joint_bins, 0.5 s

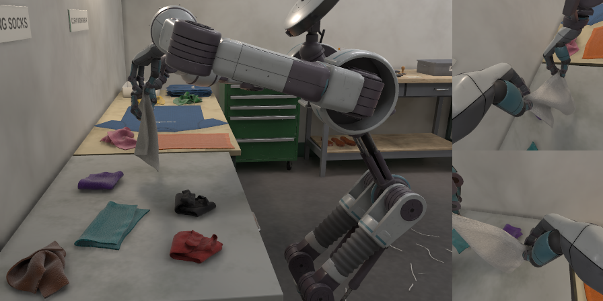R joints 79 75 -40 109 93 -62 41, 696 -351 1014, -12 55 -83, 99 0 -15, 0, tips 22 50 151, 30 71 154, 6 70 153. L joints 136 14 -86 101 71 -79 52, 686 -201 1143, 11 15 -98, -81 58 0, 0, tips 22 -50 151, 29 -70 154, 6 -68 152. Torso joints 392. Base. Camera 586 1332 1394, -12 -95 -30, -99 12 1

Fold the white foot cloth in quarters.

138 139 129 143 105 107 120 0 128 128 128 128 128 128 128 128 128 123 126 125 138 122 116 187 0 128 128 128 128 128 128 128 128 128 129 128 128 128
